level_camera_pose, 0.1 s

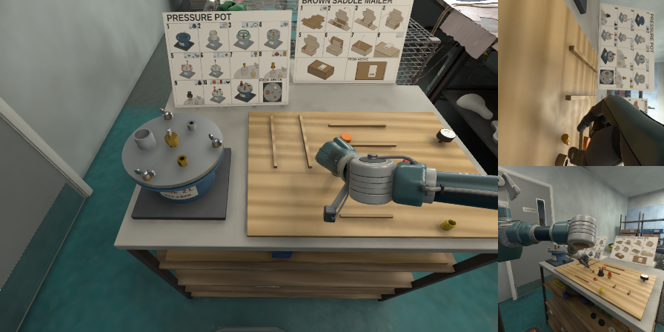R 236 490 389, 51 74 44, -66 1 75, 14, tips 15 27 125, 15 67 125, 7 44 75, -10 40 66, -22 39 60. Base. Head 0 52. Camera 542, 0 79 62, 100 0 0
R559622347551574544434501575014t500500500i500500500m500500500r500500500l500500500 B500500500 E500500

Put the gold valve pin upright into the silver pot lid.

R559624347551574544434501575014l501500500
